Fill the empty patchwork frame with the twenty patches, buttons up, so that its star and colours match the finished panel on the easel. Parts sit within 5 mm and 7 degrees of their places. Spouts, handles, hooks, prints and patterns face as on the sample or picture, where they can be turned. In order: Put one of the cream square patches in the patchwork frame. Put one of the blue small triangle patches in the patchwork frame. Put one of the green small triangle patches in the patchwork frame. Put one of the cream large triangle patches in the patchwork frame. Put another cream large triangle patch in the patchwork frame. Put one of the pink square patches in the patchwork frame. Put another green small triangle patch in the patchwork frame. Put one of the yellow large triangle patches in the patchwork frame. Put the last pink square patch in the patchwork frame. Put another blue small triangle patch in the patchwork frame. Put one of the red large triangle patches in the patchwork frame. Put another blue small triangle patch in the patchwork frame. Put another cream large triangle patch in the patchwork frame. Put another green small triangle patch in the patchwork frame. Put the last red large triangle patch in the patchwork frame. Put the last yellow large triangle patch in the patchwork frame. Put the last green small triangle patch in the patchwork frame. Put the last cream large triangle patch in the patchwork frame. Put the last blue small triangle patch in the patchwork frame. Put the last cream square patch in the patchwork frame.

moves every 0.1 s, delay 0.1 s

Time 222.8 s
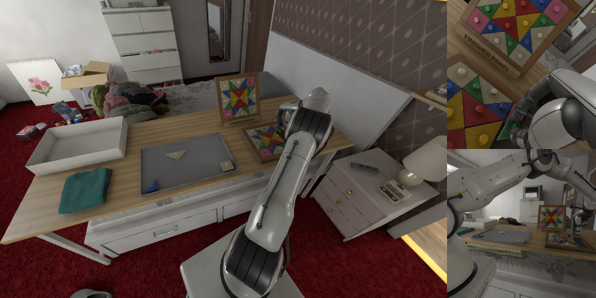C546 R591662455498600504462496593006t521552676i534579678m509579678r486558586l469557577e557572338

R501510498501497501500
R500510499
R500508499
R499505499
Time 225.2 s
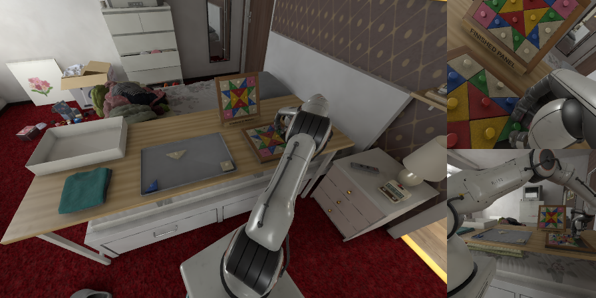C546 R591669455497600505460494591019t521546677i534586678m509587678r486558593l470555584e558575339

R498485499t500499500r500499501
R494480497500499499500
R485478495500497499500
R476481492500495500500
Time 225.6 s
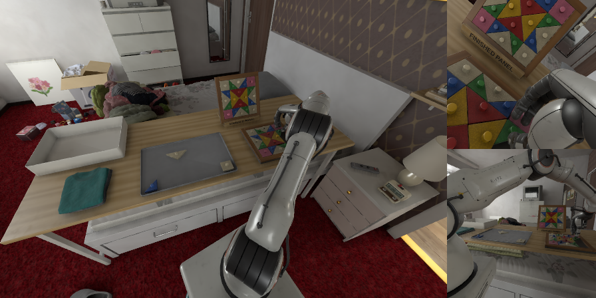C546 R589662454498600505459494591022t522545677i534588678m509588678r486557594l470555585e556570337

R466488489499493500500
R458494486499492500500
R452498485500491500500
R450498484500490501500
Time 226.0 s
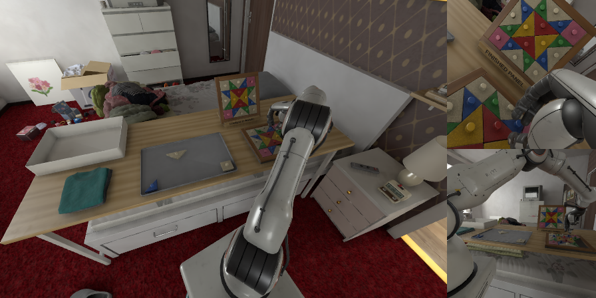C546 R573658450498600505449495586022t522545677i534588678m509588678r486557594l470555585e548561334

R449499484499490501500
R449499484499490500500
R449499484499490500500
R449499484499490501500
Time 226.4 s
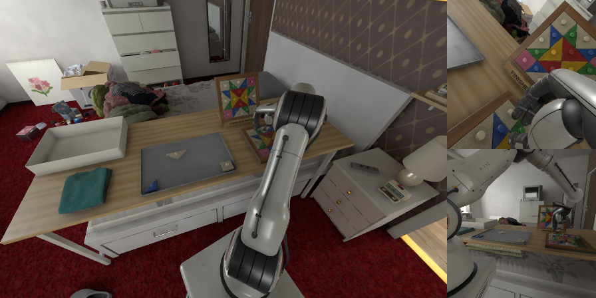C546 R551658443498600505437495577022t522545677i534588678m509588678r486557594l470555585e539553330

R449499484500490501500
R449499484500490501500
R449499484499490501500
R449500484499490501500
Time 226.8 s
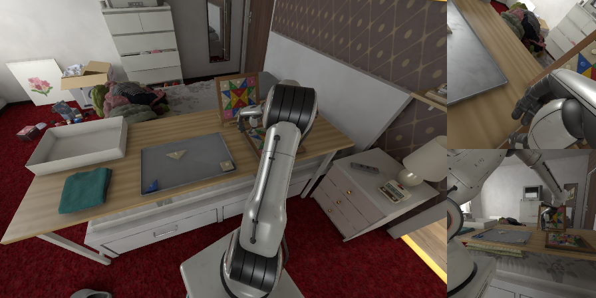C546 R529658437497600504426495567022t522545677i534588678m509588678r486557594l470555585e532549327

R449499484500490501500
R449499484500490501500
R450499484499490500500
R450499484499490500500
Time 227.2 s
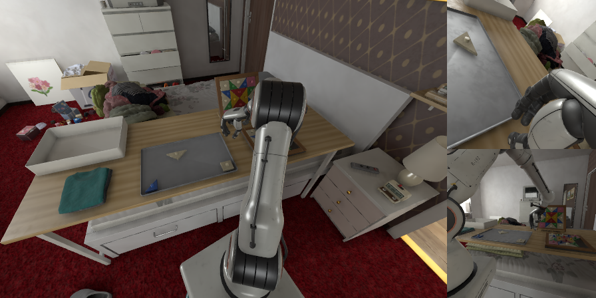C546 R506658431497600503417495555022t522545677i534588678m509588678r486557594l470555585e524546325

R449499484500490501500
R449498484500490501500
R450499484499490501500
R450499485499491501500
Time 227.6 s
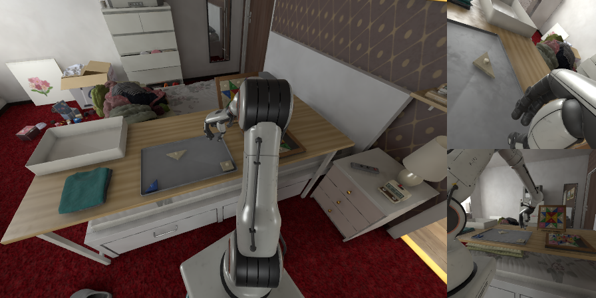C546 R484658424497600502409496541022t522545677i534588678m509588678r486557594l470555585e517545324

R451499485500491501500
R450500484500490501500
R450502484500490501500
R450504484500490501500
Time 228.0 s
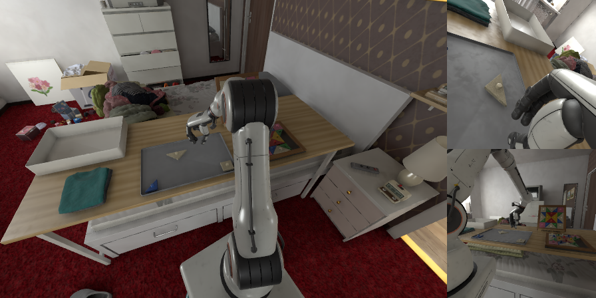C546 R462659418497600501404497528022t522545677i534588678m509588678r486557594l470555585e509545324

R453506485500491501500
R458507486500491501500
R466508489500492502500
R475507492500494502500
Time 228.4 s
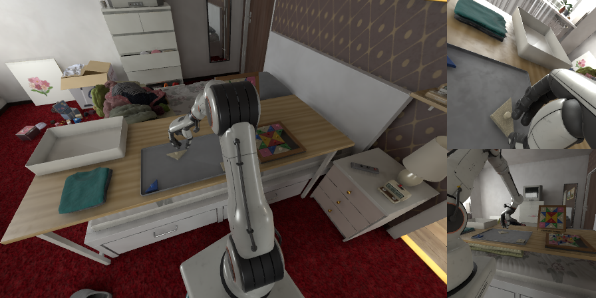C546 R442662412497600501401497513022t522545677i534588678m509588678r486557594l470555585e502548326

R486505496500496501500
R494502498500497501500
R499500499500499501500
hold
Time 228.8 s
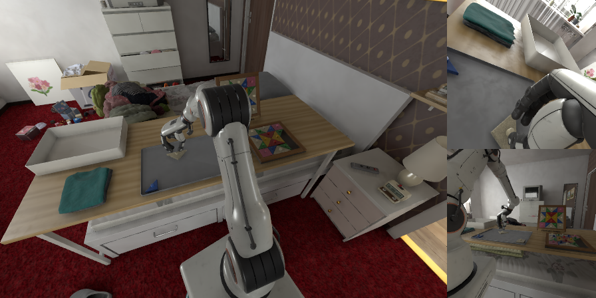C546 R436664411496600500400496507022t522545677i534588678m509588678r486557594l470555585e500550328

hold
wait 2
R502500500
hold
hold
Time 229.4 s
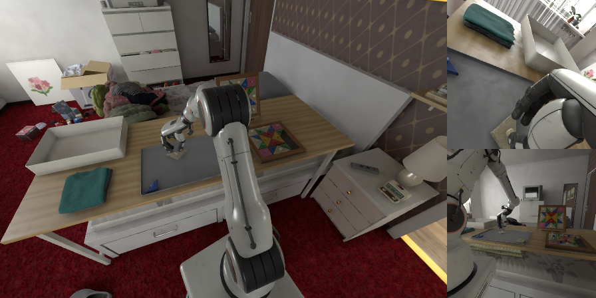C546 R436664411496600500400496508022t522545677i534588678m509588678r486557594l470555585e500550328

R501499499
hold
R501500500
R501504501
R502508501t500502500i500498500m500498500
R502512501t500504499r500500499l500501499
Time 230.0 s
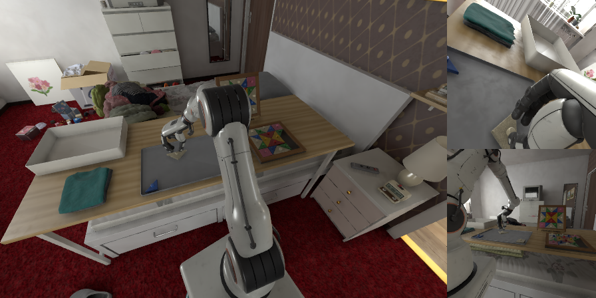C546 R436666411496600500400496508022t522545677i534588678m509588678r486557594l470555585e500551329

R501513500t500502500i500498500r500501500l500501500
R501510499t500503499i500498499m500499499r500500499l500500499
R501505499t500500501i500499500m500499500r500500501l500500501
hold
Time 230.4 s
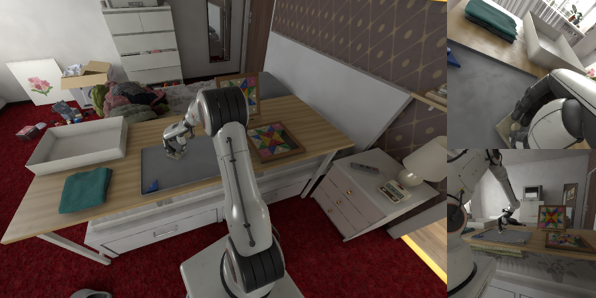C546 R437671412496600500400496508016t522548676i534585678m509586677r486557593l470556584e499552331

R500500499
Rt500502500i500498500m500498500
Rt500506500i500495500m500495500r500500499
Ri500495500
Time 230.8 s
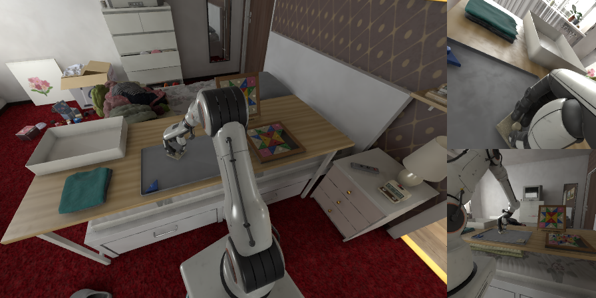C546 R436671412496600500400496508015t522548677i534584678m509585678r486557594l469556585e499552331

Rt500506500i500495500m500499500
Rt500506500i500494500m500502500
Rt500503499i500499500m500499500l501500499
R501500500t500506498i499498499m500496499r500500498l501500498
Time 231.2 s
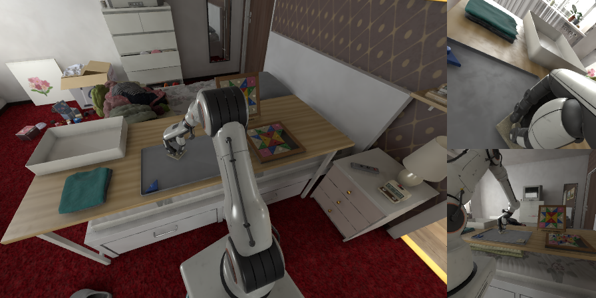C546 R436671412496600500400496508006t522554678i534579679m509583678r486557594l470556585e499552331

Rt500507497i499497498r500500496l501500496
Rt500504498i499497498m500498499r500500496
Rt500504498m500498499r500500496l500500496
Ri499498499r500500496l500501496
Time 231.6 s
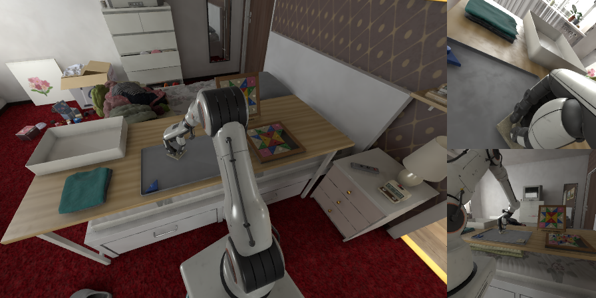C546 R437671412496600500400496508005t521554677i534580678m509582678r486557590l470556581e499553331

Rr500501496
Rt501505499l500501497
R500498499r499502498l500501498
R500494499t501504499
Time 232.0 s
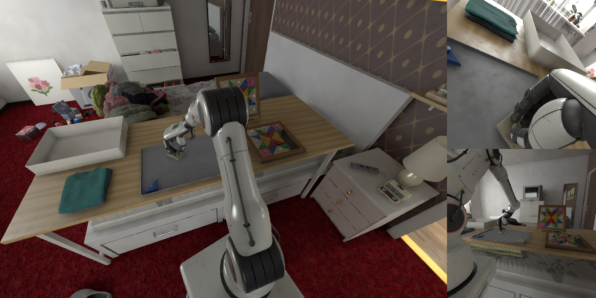C546 R437671412496600500400496508006t521554676i533580678m509581678r486557585l470557577e499553331

R501489499
R503480500l501500501
R507473501500502500500r500500501
R515472503500504500500
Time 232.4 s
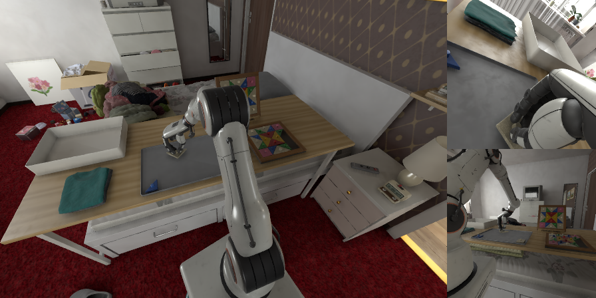C546 R437665412496600501400496508006t522554677i533580678m509581678r486559585l469558577e501550327

R524476504500506500500
R535485507499509500500
R545492510499512500500
R551497511500514500500
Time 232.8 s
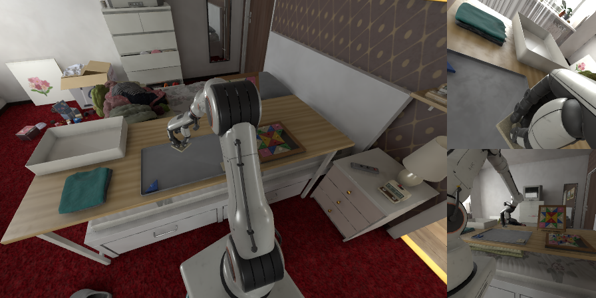C546 R450656415496600501402495520006t522554677i533580678m509581678r486558586l470558577e507545323

R552498511500514500500
R552499511500514499500
R554500512500514499500
R554500511500514499500
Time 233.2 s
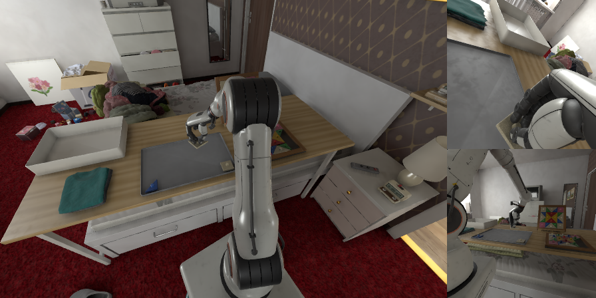C546 R472656419495600502409495540006t522554677i533580678m509581678r486558586l470558577e515542320

R553499512500514499500
R553499512500514499500
R553500511500515499500
R553500511500515499500
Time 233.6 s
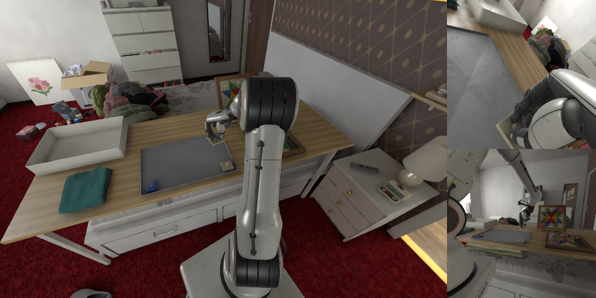C546 R496656425495600502420495559006t522554677i533580678m509581678r486558586l470558577e522541318

R553499511500514498500
R552499511501514498500
R552499511501514499500
R553499512500514499500
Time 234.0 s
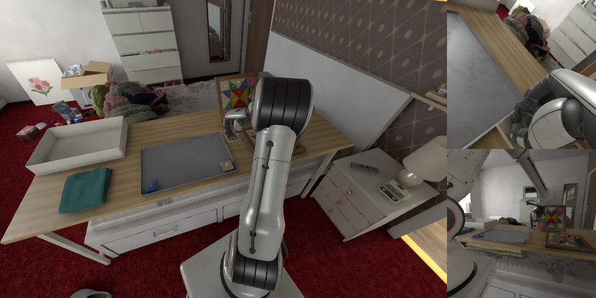C546 R519656429496600503435495576006t522554677i533580678m509581678r486558586l470558577e528542318

R552499512500514499500
R552499511501514499500
R552499511501514499500
R553499512500515498500
